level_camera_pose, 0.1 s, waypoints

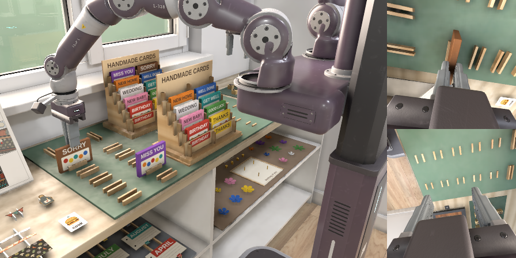R 175 268 1297, 0 100 0, -76 0 65, 70. L -347 437 866, 0 100 0, 76 0 -65, 11. Base. Camera 1289, 0 42 91, 100 -1 0
R544567574500600500424500565070 L413609466500600500576500435011 B500500500

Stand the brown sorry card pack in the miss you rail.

R544567574500600500424499565070 L415588467500600500576500435000 B501499500
